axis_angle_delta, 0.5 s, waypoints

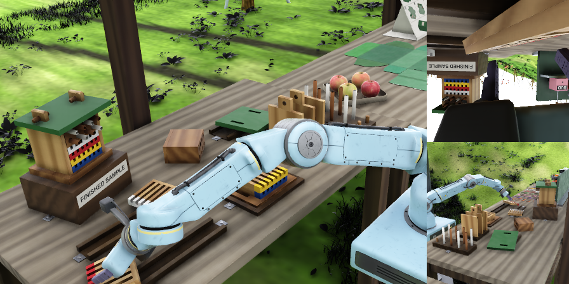R 483 664 66, 73 11 -68, -31 94 -17, 71. Base. Camera -295 1087 771, 64 -60 -47, -71 -70 -8

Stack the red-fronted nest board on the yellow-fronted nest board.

position: 0.1 -0.1 -1.4; rotation: -0.08 -1.00 -0.04 1.0
base: 0.0 0.0 0.0
